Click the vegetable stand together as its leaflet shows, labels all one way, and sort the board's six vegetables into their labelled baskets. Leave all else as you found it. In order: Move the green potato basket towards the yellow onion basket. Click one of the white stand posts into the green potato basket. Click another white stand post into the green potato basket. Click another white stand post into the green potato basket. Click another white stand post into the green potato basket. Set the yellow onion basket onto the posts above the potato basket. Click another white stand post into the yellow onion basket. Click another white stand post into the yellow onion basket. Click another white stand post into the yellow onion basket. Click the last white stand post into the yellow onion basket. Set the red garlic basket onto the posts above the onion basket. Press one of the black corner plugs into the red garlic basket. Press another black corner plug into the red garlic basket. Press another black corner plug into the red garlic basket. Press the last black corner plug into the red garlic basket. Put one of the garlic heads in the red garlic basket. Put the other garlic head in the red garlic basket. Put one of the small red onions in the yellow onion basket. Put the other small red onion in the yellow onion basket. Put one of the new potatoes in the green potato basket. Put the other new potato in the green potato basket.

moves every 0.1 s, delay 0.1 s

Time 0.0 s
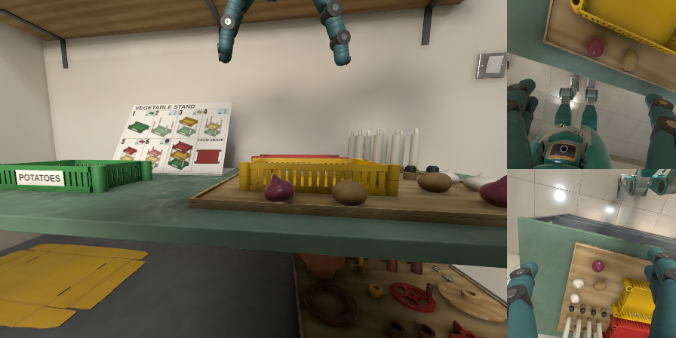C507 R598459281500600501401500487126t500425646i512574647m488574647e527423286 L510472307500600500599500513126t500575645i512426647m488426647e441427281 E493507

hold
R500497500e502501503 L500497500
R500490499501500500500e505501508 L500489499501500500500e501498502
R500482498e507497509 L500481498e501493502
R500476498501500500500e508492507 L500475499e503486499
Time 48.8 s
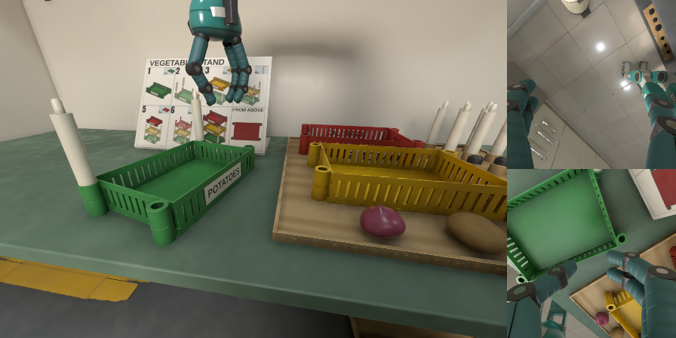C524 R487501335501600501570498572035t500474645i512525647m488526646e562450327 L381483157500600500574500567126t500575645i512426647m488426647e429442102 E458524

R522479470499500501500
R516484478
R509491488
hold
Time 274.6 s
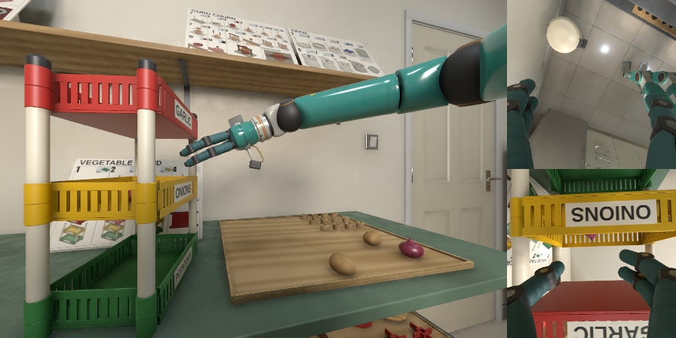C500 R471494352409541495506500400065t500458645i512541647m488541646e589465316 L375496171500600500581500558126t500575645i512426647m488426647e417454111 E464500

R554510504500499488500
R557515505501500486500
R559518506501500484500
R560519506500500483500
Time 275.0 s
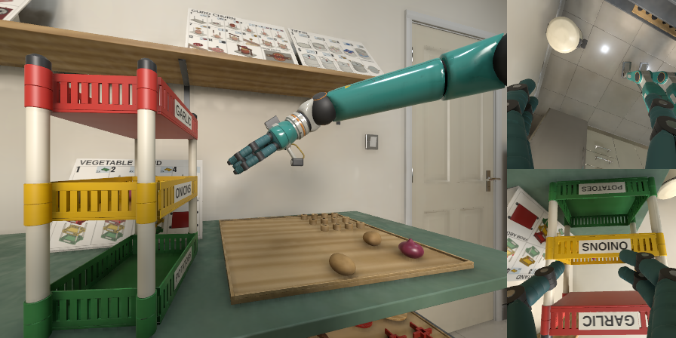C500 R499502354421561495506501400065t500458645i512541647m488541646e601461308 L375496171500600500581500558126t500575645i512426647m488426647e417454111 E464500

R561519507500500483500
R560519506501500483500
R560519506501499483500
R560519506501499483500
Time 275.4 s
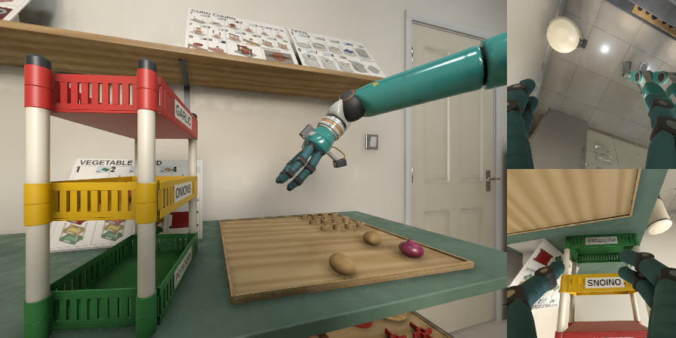C500 R523509357436577496507500400065t500458645i512541647m488541646e608459302 L375496171500600500581500558126t500575645i512426647m488426647e417454111 E464500

R560519506501500483500
R560520506501500483500
R560520506501500483500
R560520506501500482500
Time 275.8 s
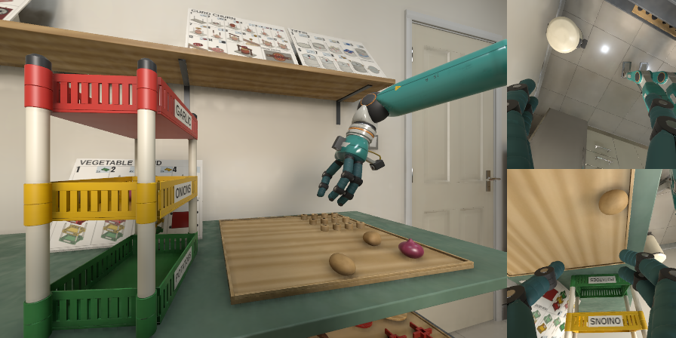C500 R550519360457590498507501400065t500458645i512541647m488541646e613458297 L375496171500600500581500558126t500575645i512426647m488426647e417454111 E464500

R559519506501500483500
R559519506501500483500
R559519506501500483500
R556518505501500484500
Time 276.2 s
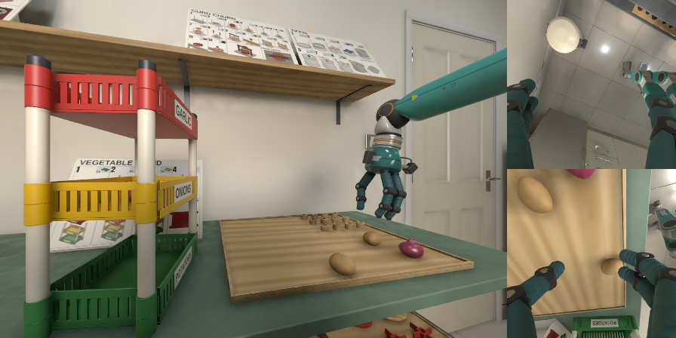C500 R579528363484599499507500400065t500458645i512541647m488541646e615457294 L375496171500600500581500558126t500575645i512426647m488426647e417454111 E464500

R551517504501500485500
R540514504501500488500
R528509503500500492500
R514504502500500495500
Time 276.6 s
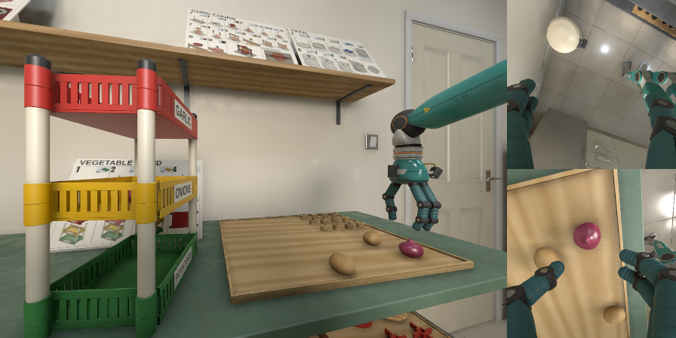C500 R594534364498600500507500400065t500458645i512541647m488541646e616458294 L375496171500600500581500558126t500575645i512426647m488426647e417454111 E464500

hold
hold
hold
R500500500
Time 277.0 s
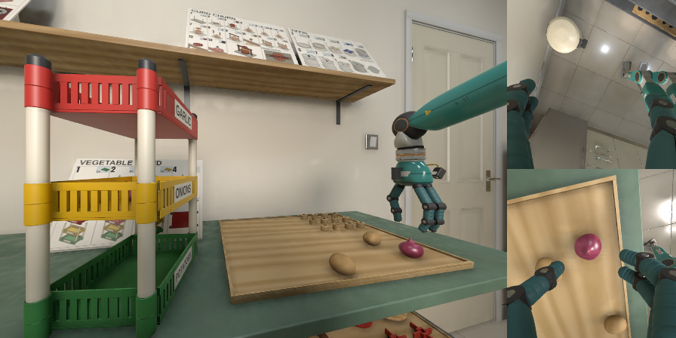C500 R596534364500600500507500400065t500458645i512541647m488541646e616458294 L375496171500600500581500558126t500575645i512426647m488426647e417454111 E464500

hold
R500507501
R501520503
R502528504
R501529504
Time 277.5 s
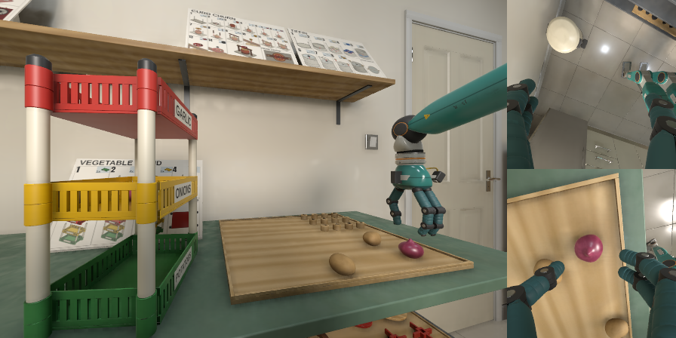C500 R596540365500600500507500400065t500458645i512541647m488541646e614460296 L375496171500600500581500558126t500575645i512426647m488426647e417454111 E464500

R500526502
R501524500
R500518500
hold
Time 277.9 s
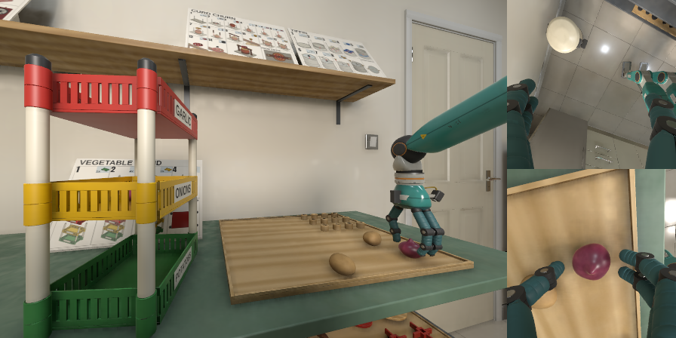C500 R596551366500600500507500400065t500458645i512541647m488541646e613463299 L375496171500600500581500558126t500575645i512426647m488426647e417454111 E464500

R500501500
R500500500
hold
Rt500505500i500495500m500495500
hold
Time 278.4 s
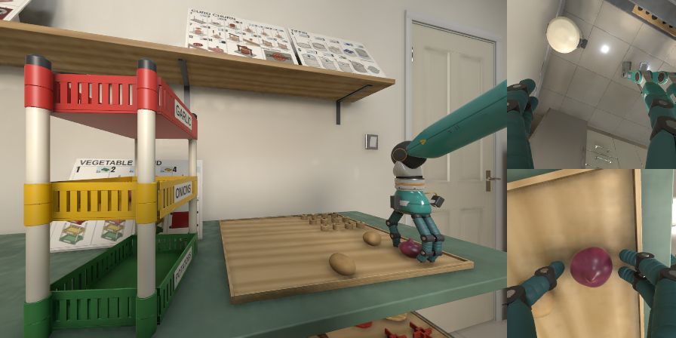C500 R596552366500600500507500400064t500459645i512540647m488540646e613463299 L375496171500600500581500558126t500575645i512426647m488426647e417454111 E464500

Rt500505500i500495500m500495500
Rt500505500i500495500m500495500
Rt500505500i500495500m500495500
Rt500505500i500495500m500495500
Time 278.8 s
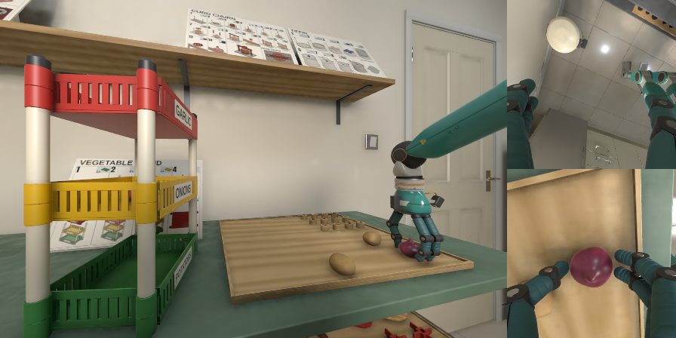C500 R596552366500600500507500400050t500466645i512533647m488533647e613463299 L375496171500600500581500558126t500575645i512426647m488426647e417454111 E464500

Rt500505500i500495500m500495500
Rt500505500i500495500m500495500
Rt500501500i500495500m500495500
Ri500499500m500499500
Rt500512497i500492498m500493498
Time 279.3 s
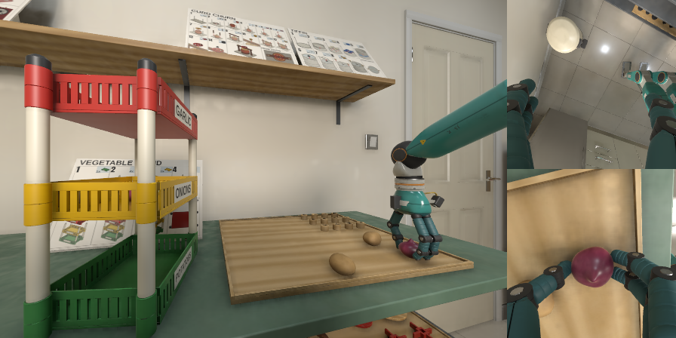C500 R596552366500600500507500400044t500468646i512530647m488529647e613463299 L375496171500600500581500558126t500575645i512426647m488426647e417454111 E464500

Rt500524493i500484496m500485496
Rt500531488i500477493m500478493
Rt500527489
R495493499500500502500t500527489i500475492m500476492
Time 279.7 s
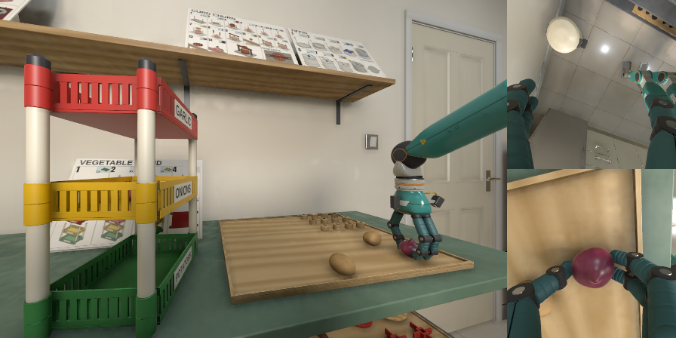C500 R596552366500600500507500400039t500473645i512529647m488528646e613463299 L375496171500600500581500558126t500575645i512426647m488426647e417454111 E464500

R486483497500500504500
R472475493500500508500
R457474490499500512500
R447474488499500515500
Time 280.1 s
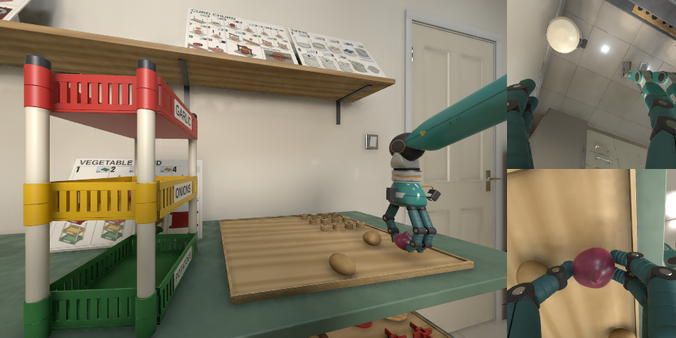C500 R587544364491600500507501400038t500473645i512529647m488528646e614460296 L375496171500600500581500558126t500575645i512426647m488426647e417454111 E464500

R444475488499500516500
R444475487498500516500
R444475487498500516500
R445475488499500516500
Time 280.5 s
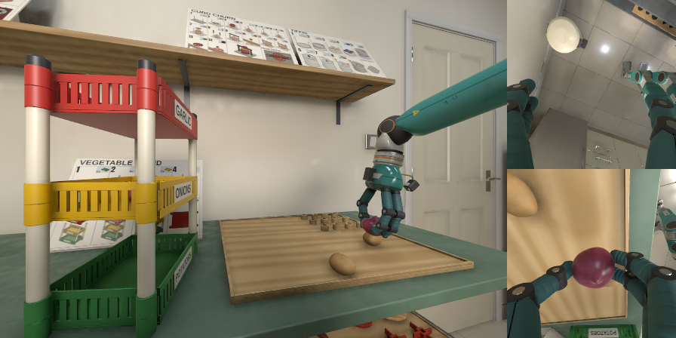C500 R562533358469595498507500400038t500473645i512529647m488528646e615458295 L375496171500600500581500558126t500575645i512426647m488426647e417454111 E464500

R445475488499500516500
R444475487499500516500
R444475487499500516500
R444476488499500516500
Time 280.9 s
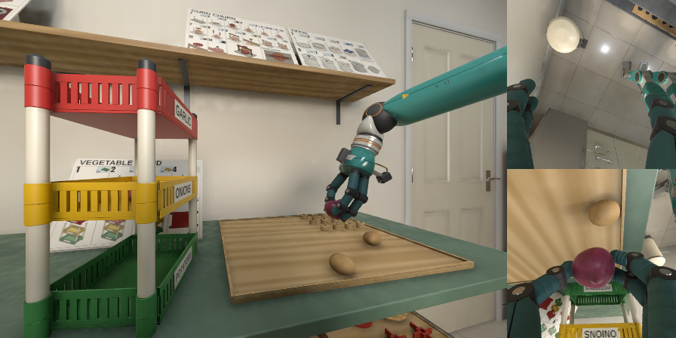C500 R538521352448585497507500400038t500473645i512529647m488528646e614458296 L375496171500600500581500558126t500575645i512426647m488426647e417454111 E464500

R444476488499500516500
R444475487499500516500
R444475487499500516500
R444475487499500516500e485503514
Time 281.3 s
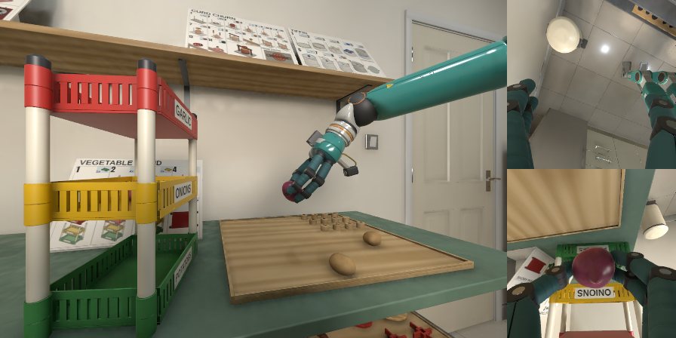C500 R513510347429571496506500400038t500473645i512529647m488528646e610460301 L375496171500600500581500558126t500575645i512426647m488426647e417454111 E464500

R444476487499499516500e483502515
R445476488500499516500
R449478489499500515500
R458481490499500512500
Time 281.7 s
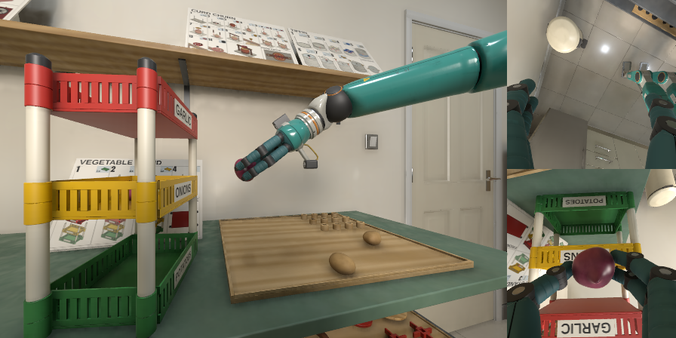C500 R488499341415552494507500400038t500473645i512529647m488528646e602461308 L375495171500600500581500558126t500575645i512426647m488426647e417454111 E464500

R468486492500500509500
R480491496500500506500
R492496498
hold
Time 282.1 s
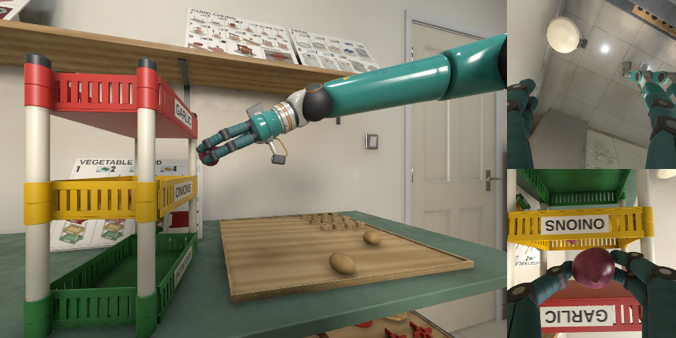C500 R476493338410542493507500400038t500473645i512529647m488528646e598463311 L375495171500600500581500558126t500575645i512426647m488426647e417454111 E464500

hold
hold
R486502500500500501500
R472504499500500503500
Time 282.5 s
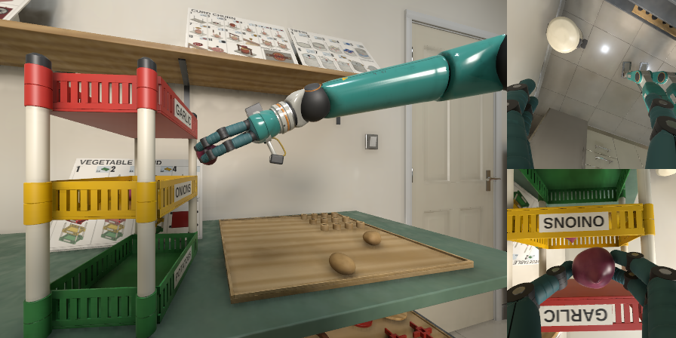C500 R472493338409541493508500400038t500473645i512529647m488528646e596463312 L375495171500600500581500558126t500575645i512426647m488426647e417454111 E464500

R465506498500500503500
R465506499500501502500
R467506498500500502500
R470507497500500502500
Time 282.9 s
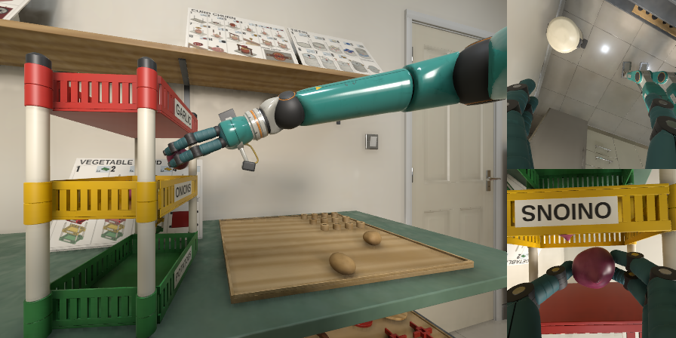C500 R459496337408538493507500400038t500473645i512529647m488528646e584466318 L375495171500600500581500558126t500575645i512426647m488426647e417454111 E464500

R474511496
R478512496
R482513496500500497500
R486513497501500494500
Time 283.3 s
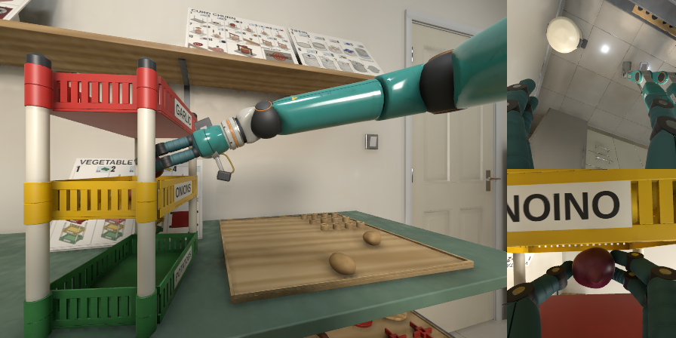C500 R449501335408539493508500400038t500473645i512529647m488528646e575468321 L375495171500600500581500558126t500575645i512426647m488426647e417454111 E464500

R488511497501501492500
R489512496500501492500
R490511497500500491500
R491511498501500491500
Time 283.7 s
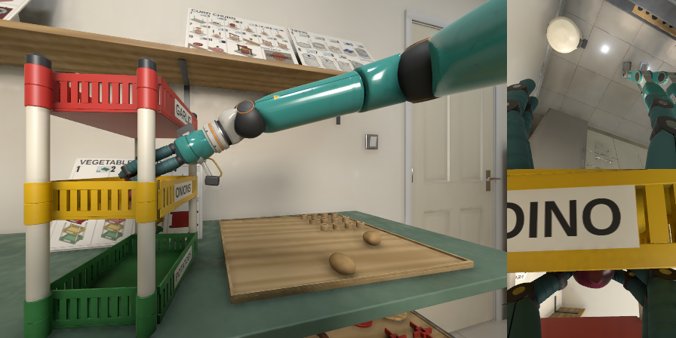C500 R443507334415552494507500400038t500473645i512529647m488528646e566462322 L375495171500600500581500558126t500575645i512426647m488426647e417454111 E464500

R492508498501500492500
R493508498500500493500
R494508499500500494500
R494507499501500495500
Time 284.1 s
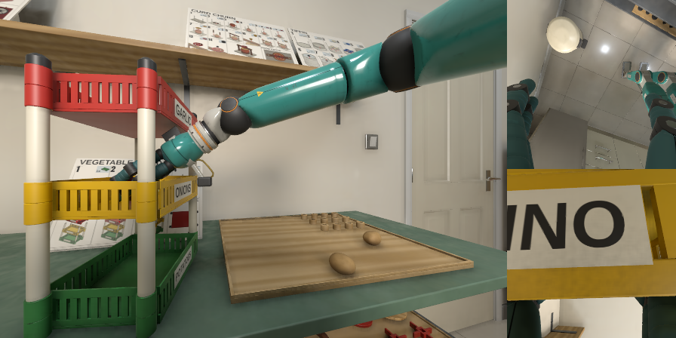C500 R441510333419559494507500400038t500473645i512529647m488528646e559458322 L375495171500600500581500558126t500575645i512426647m488426647e417454111 E464500

R497505499
R499501500500500499500t500526490
hold
hold
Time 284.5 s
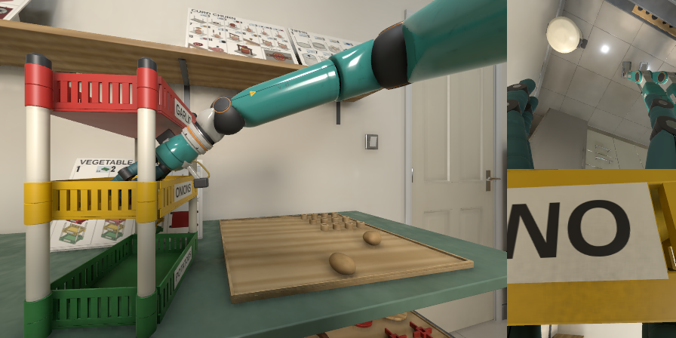C500 R440512333421561494507500400038t500473645i512529647m488528646e557457322 L375495171500600500581500558126t500575645i512426647m488426647e417454111 E464500

Rt500520494i500480495m500481495
Rt500507499i500493499m500494499
Rt500499500i500501500m500501500
Rt500498500i500502500m500502500
Rt500498500i500503500m500503500
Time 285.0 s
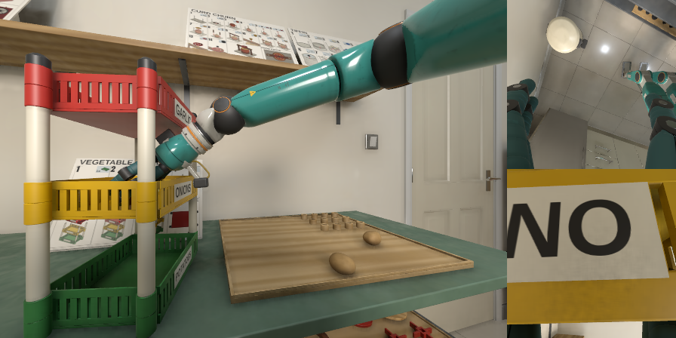C500 R440512333421561494507500400044t500470645i512532647m488530647e557457322 L375495171500600500581500558126t500575645i512426647m488426647e417454111 E464500

Rt500497500i500504500m500504500
Rt500494500i500505500m500505500
Ri500503500
Ri500501500m500502500
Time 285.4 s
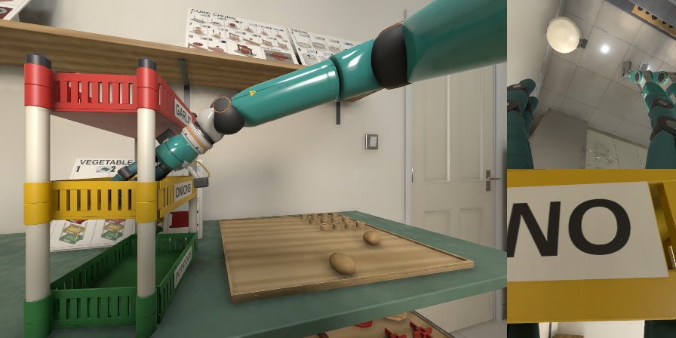C500 R440512333421561494507500400052t500466645i512535647m488534647e557457322 L375495171500600500581500558126t500575645i512426647m488426647e417454111 E464500

hold
hold
hold
hold
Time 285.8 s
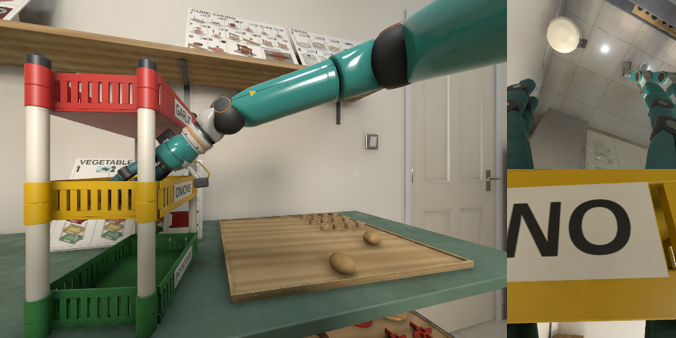C500 R440512333421561494507500400054t500464645i512536647m488535647e557457322 L375495171500600500581500558126t500575645i512426647m488426647e417454111 E464500

hold
R501499500
R504495500500500503500
R507491500500500506500
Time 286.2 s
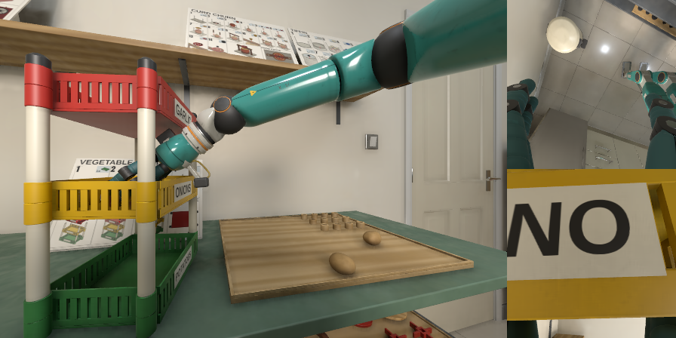C500 R441510333419559494507500400054t500464645i512535647m488535647e559457322 L375495171500600500581500558126t500575645i512426647m488426647e417454111 E464500

R510489501499500508500
R510487502499500510500
R512486503499500511500
R515484504499500512500
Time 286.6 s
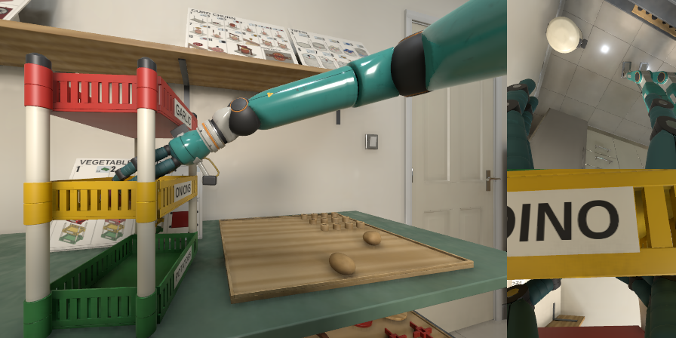C500 R446504334411546494507500400054t500464645i512535647m488535647e568462322 L375495171500600500581500558126t500575645i512426647m488426647e417454111 E464500

R519483505500500510500
R522482506500500507500
R527483505
R533487504
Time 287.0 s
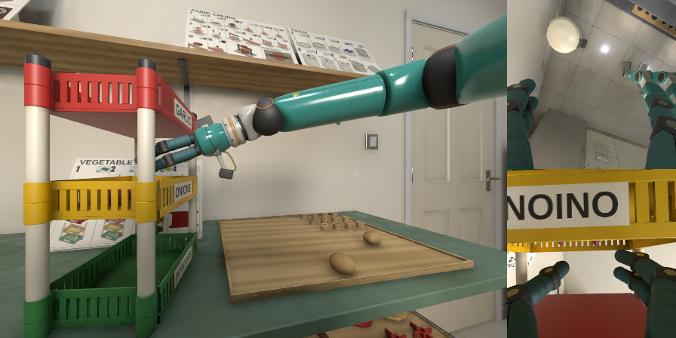C500 R455497336408538494507500400054t500464645i512535647m488535647e581466320 L375495171500600500581500558126t500575645i512426647m488426647e417454111 E464500

R539491504500499498500
R542494503500499497500
R538495503500500497500
R530497502500500497500
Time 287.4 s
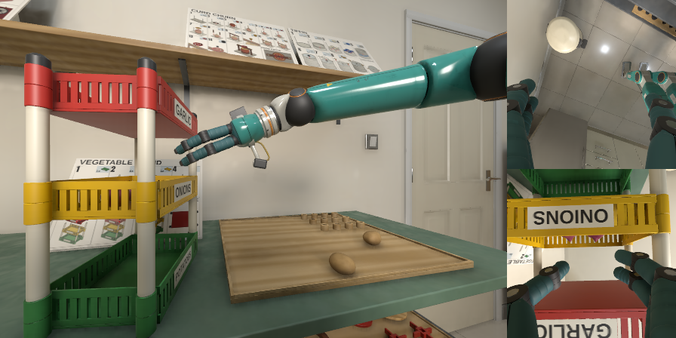C500 R473494338409542494507501400054t500464645i512535647m488535647e595464313 L375495171500600500581500558126t500575645i512426647m488426647e417454111 E464500

R516498501
R505500500
hold
hold
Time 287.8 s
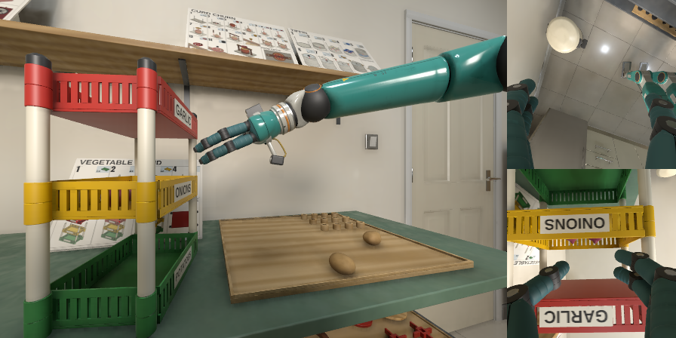C500 R476494338410543494507501400054t500464645i512535647m488535647e598463311 L375495171500600500581500558126t500575645i512426647m488426647e417454111 E464500

R513507502500499494500t500495500i500504499m500504500
R527515504501497487500t500490500i500509499m500510500
R540522506502496481500i500508500
R547526507503495477500i500506500
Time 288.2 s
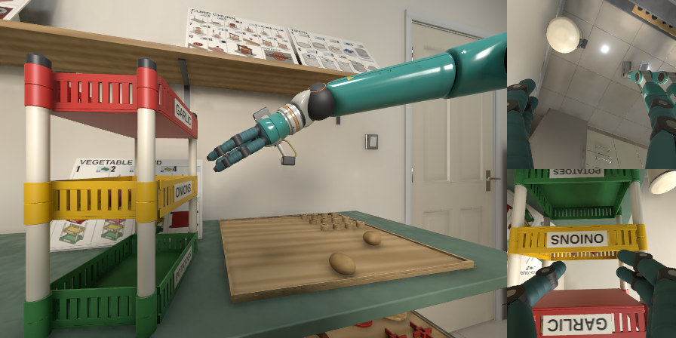C500 R489501340421561491512501401070t500456645i512543647m488543647e600461309 L375495171500600500581500558126t500575645i512426647m488426647e417454111 E464500

R550528507503494475500
R550529507503494475500
R551529507504495475500
R551530506505494474500e502495496
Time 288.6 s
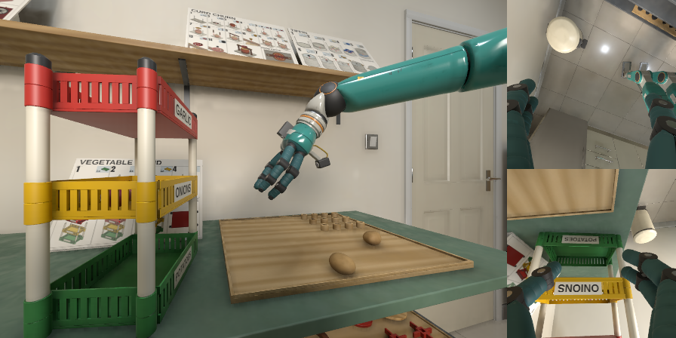C500 R512515343449586490521500402073t500455645i512544646m488544647e603460306 L375495171500600500581500558126t500575645i512426647m488426647e417454111 E464500

R551530506506494474500
R550529507507494475500
R548531506506495476500
R543527506506495478500
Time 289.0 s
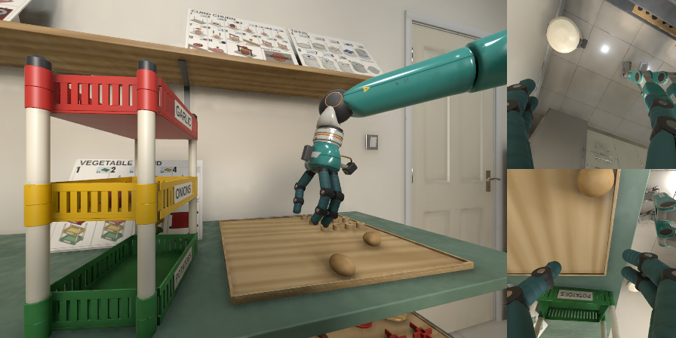C500 R532527346479598495528501404073t500455645i512544646m488544647e605460305 L375496171500600500581500558126t500575645i512426647m488426647e417454111 E464500

R535521504504496482500
R525514502503497487500
R513508501502499493500
hold
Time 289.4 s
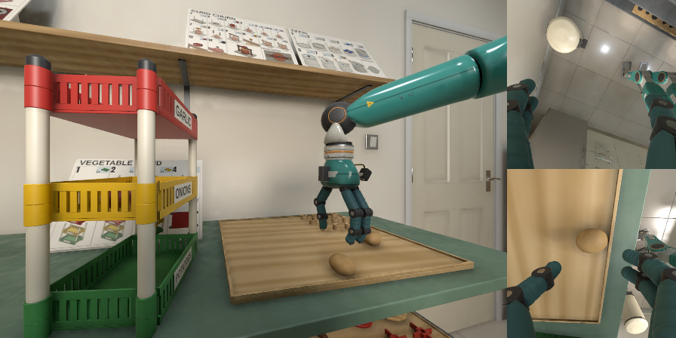C500 R544534347499600500532500405073t500455645i512544646m488544647e605461305 L375496171500600500581500558126t500575645i512426647m488426647e417454111 E464500

hold
hold
hold
R502512501500498499500
R504525501500496499500
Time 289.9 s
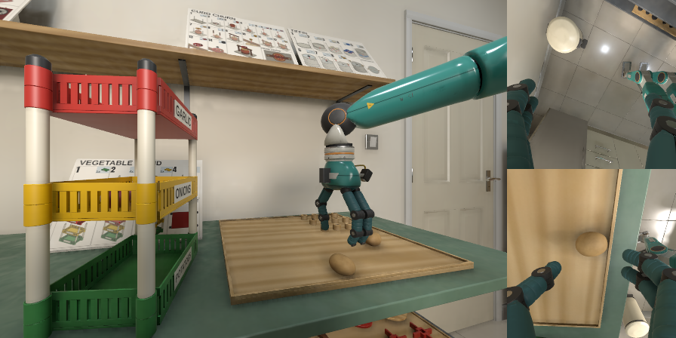C500 R544538347500600500534500406073t500455645i512544646m488544647e605461306 L375496171500600500581500558126t500575645i512426647m488426647e417454111 E464500

R504529501
R503527501
R501525500
R501522499
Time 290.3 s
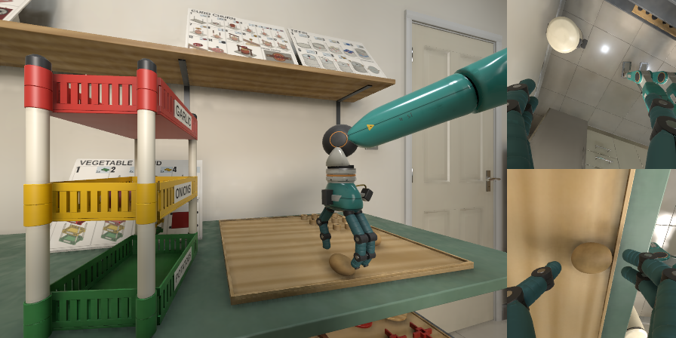C500 R545549348500600499535499406073t500455645i512544646m488544647e603464308 L375496171500600500581500558126t500575645i512426647m488426647e417454111 E464500

R501512500
R500504500
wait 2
Rt500505500i500496500m500496500
Ri500495500m500495500
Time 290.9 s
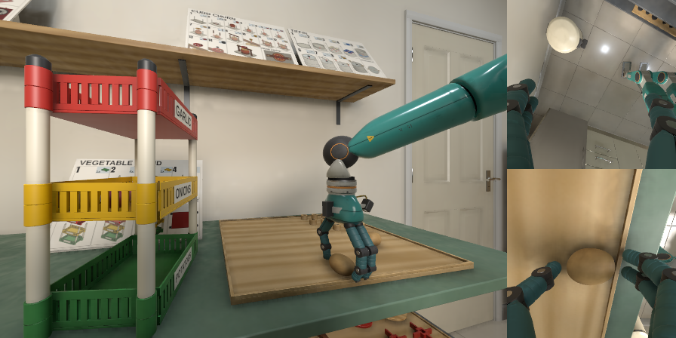C500 R545552348500600500535500406069t500457645i512543646m488543647e603465308 L375496171500600500581500558126t500575645i512426647m488426647e417454111 E464500

Rt500505500i500495500m500495500
Rt500505500i500495500m500495500
Rt500505500i500495500m500495500
Rt500505500i500500501m500495500
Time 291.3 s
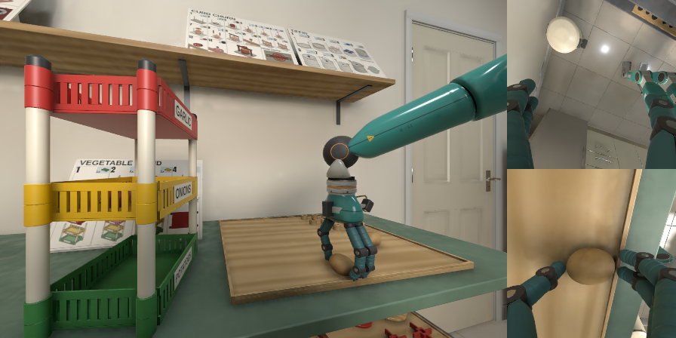C500 R545551347500600500535500406060t500462645i512539646m488538647e603465308 L375496171500600500581500558126t500575645i512426647m488426647e417454111 E464500

Rt500505500i500501500m500495500
Rt500505500m500499500
Rt500505500m500501500
Ri500495499m500496499
Rt500515496i500486498m500486497
